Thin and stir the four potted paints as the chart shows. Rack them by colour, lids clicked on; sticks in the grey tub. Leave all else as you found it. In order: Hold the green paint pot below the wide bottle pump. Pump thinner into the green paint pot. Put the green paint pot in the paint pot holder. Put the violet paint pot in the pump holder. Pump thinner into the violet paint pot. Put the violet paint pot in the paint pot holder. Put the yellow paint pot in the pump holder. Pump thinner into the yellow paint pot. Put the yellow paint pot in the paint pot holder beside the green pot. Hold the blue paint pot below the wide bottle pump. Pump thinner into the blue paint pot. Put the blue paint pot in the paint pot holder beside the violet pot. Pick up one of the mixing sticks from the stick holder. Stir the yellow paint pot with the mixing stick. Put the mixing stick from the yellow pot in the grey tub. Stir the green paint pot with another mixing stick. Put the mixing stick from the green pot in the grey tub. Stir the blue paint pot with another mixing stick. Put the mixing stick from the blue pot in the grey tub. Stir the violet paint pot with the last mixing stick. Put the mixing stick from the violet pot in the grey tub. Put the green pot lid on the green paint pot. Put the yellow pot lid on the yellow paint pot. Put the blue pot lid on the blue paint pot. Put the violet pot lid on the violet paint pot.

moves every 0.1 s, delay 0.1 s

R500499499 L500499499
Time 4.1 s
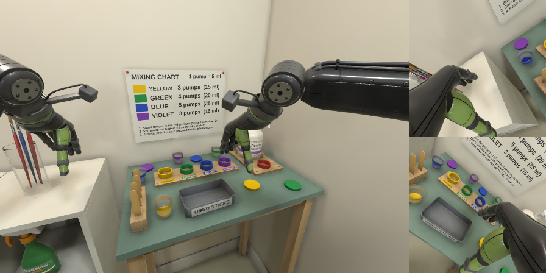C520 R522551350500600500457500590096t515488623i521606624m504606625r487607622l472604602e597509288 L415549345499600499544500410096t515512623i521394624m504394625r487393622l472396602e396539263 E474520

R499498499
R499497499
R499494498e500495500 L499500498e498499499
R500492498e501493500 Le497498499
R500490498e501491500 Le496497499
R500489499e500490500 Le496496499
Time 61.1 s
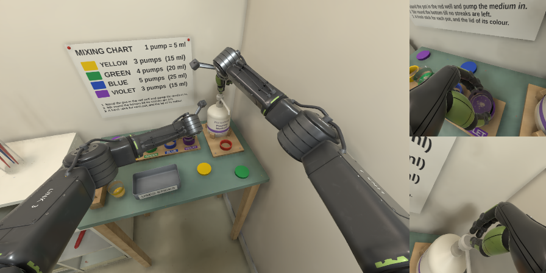C543 R517581413504597526513474596002t515538624i523556626m506555625r490541566l478539560e553557313 L481628393524589540586500449042t515485624i524428625m506428625r490457556l478459551e435577309 E500543

hold
hold
hold
hold
hold
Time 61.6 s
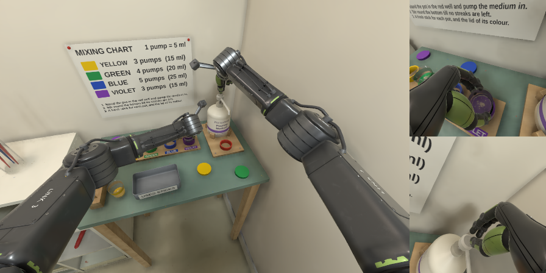C543 R517581413504597526513474596002t515538624i523556626m506555625r490541566l478539560e553557313 L481628393524589540586500449042t515485624i524428625m506428625r490457556l478459551e435577309 E500543

hold
hold
hold
hold
hold
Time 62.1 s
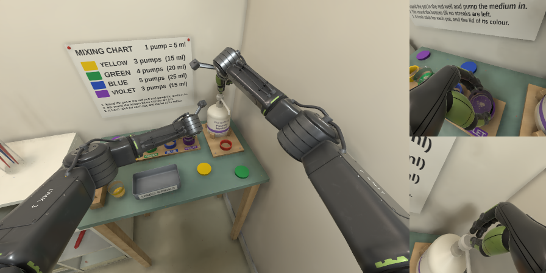C543 R517581413504597526513474596002t515538624i523556626m506555625r490541566l478539560e553557313 L481628393524589540586500449042t515485624i524428625m506428625r490457556l478459551e435577309 E500543

hold
L500501499t499489499i499505499m501504499
L500500499t500495500i500502500m500502500
L500499499t500501500i500499500m500499500
L500496499t500503500i500497500m499497500
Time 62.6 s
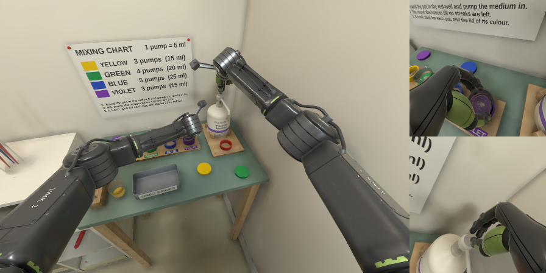C543 R517581413504597526513474596002t515538624i523556626m506555625r490541566l478539560e553557313 L481628393524589540586500449043t515486625i524428625m506428625r490457556l478459551e435576309 E500543

L500490498t500504500i500495500m500495500
L500484498t500513500i500484500m500484500r500502504l500501502
L499482498t500515500i500481500m500481500r500501503l500502505
L497483495500499500500t500509500r500502507l500501504
L492480488500497500500m500494500
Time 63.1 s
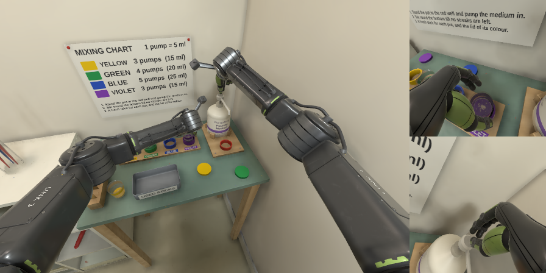C543 R517581413504597526513474596002t515538624i523556626m506555625r490541566l478539560e554557313 L481623392524589540586500449071t515498625i524412626m506412626r490458559l478460554e433574309 E500543

L484476479501496500500r500500504l501500502e477490498
L475479469501496500500r500500502e466492494
L469487462500495500500r500500502l500500502e462498489
L466494459500495500500l500500502e460503484
L466499458500496500500e460504481
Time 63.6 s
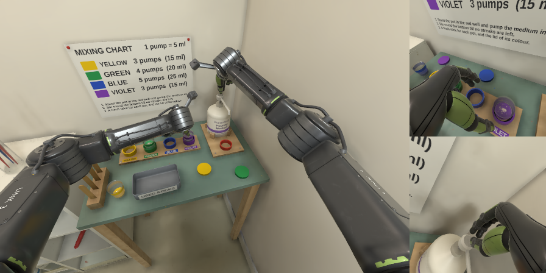C543 R517581413504597526513474596002t515538624i523556626m506555625r490541566l478539560e554557313 L471614381521588542589500455080t515501625i524406625m506406626r490459565l479460557e419571306 E500543

L466502457500496500500r500500501e462504479
L466503458500496500500e464503477
L466504458500496500500l500501501e465502475
L466504458500496500500e466501473
L467503458500496500500e468500471
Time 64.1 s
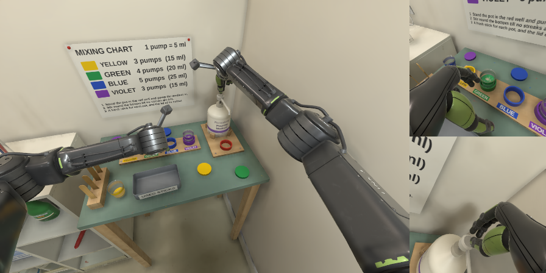C543 R517581413504597526513474596002t515538624i523556626m506555625r490541566l478539560e554557313 L452614359518587545593500462080t515501625i524406625m506406626r490459566l478461559e398573294 E500543

L467503458500496500500e470499469
L467504458500495500500l501500500e469498466
L467504458500495500500e471496464
L470502462500496500500e474492465
L475502467500497500500e478490468
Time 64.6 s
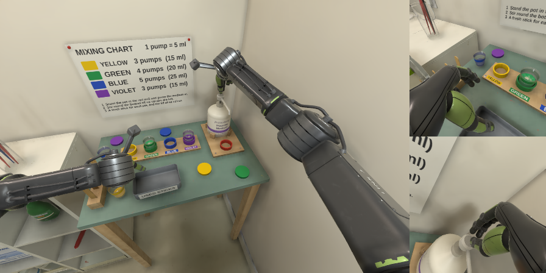C543 R517581413504597526513474596002t515538624i523556626m506555625r490541566l478539560e554557313 L434616337515587547595500470080t515501625i524406625m506406626r490459566l479461560e382572277 E500543

L482501476500498500500
L489500485
L496500493500499500500
hold
hold
